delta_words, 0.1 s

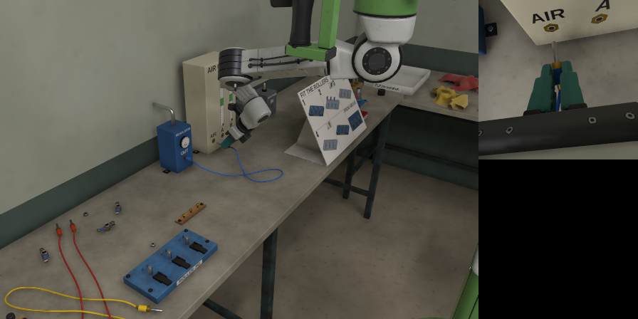R -48 744 1429, -52 78 36, 57 0 82, 12. Base. Camera 798, 0 49 87, 100 0 0

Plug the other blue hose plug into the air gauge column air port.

R left 1 up 13 tipright 1 close 12 B500500500
